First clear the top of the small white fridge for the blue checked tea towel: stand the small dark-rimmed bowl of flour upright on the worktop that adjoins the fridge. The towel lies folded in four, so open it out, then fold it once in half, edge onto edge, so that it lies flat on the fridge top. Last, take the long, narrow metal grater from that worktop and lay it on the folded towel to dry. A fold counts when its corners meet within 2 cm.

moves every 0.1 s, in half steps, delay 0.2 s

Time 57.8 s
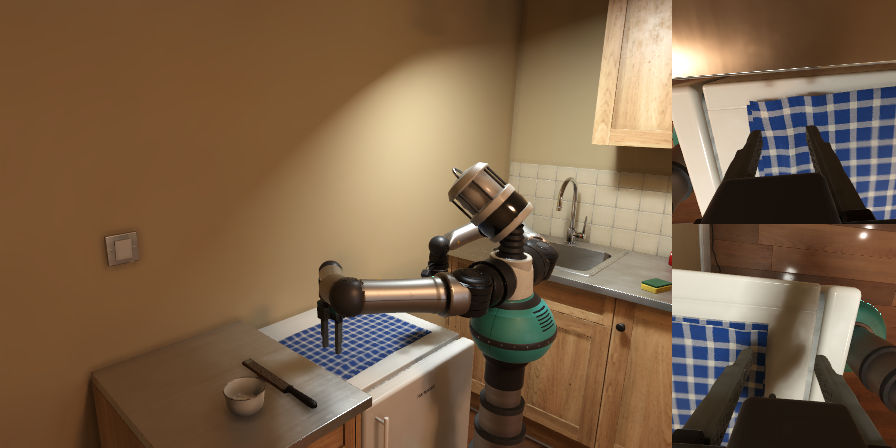C514 R584670631500600500568500427062e646595653 L495671572500600500433500575046e505603505

R511436491e513466491 L479428455500550500500
R509438492 L471458446500556500500
R511438491 L466476437500562500500
R512438489 L464488428500564500500
R509442492 L462494427500566500500
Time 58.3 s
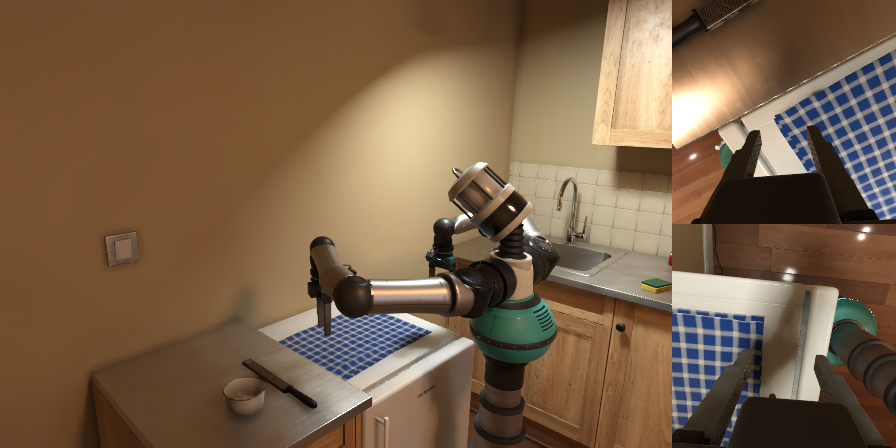C514 R586655629500600500568500427062e650587651 L490651562500600501467499595046e508599495

R506464495 L460504424501566502500
R502488499 L461514422500564503500
L463526424500564503500
L460538424500564503500
L457550421498566501500
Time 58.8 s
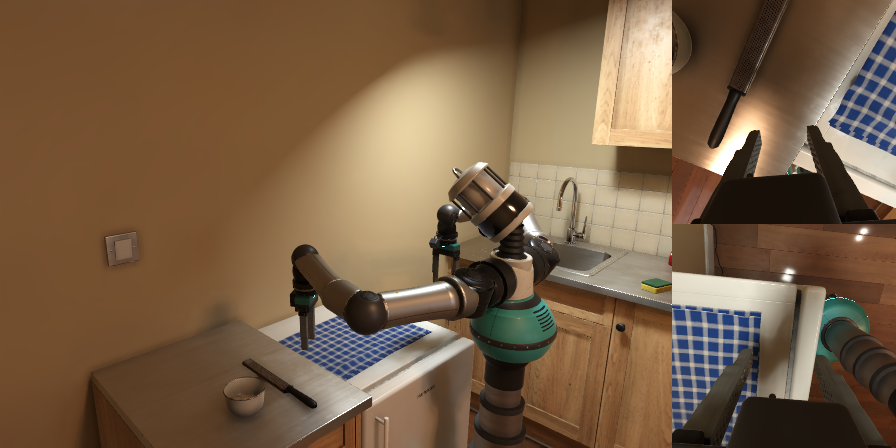C514 R588643627500600500568500427062e652583649 L480650542500600501526499596046e514602483

L461554425498562501500
R500500500 L478536453501538502500
L493512483501514502500
hold
hold
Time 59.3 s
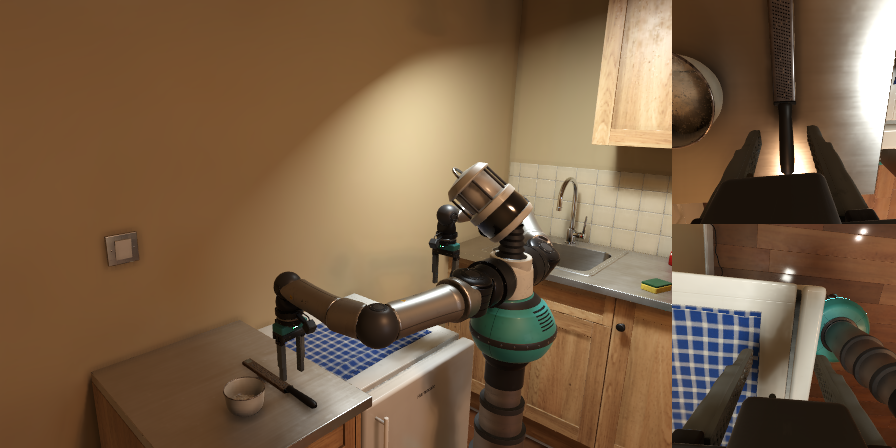C514 R588643627500600500568500427062e652583649 L470662523500600501571499571046e519606475

hold
hold
L500500503
R499500498 L500498503
hold
hold
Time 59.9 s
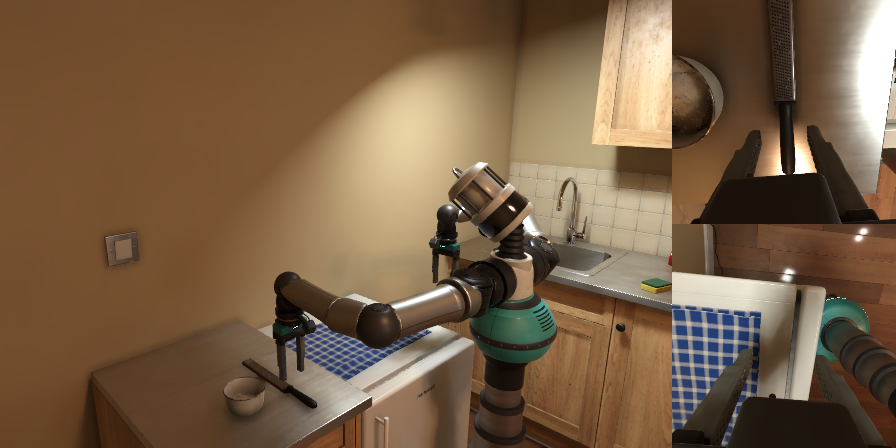C514 R588643627500600500568500427062e652583649 L470662523500600501572500570046e519606475

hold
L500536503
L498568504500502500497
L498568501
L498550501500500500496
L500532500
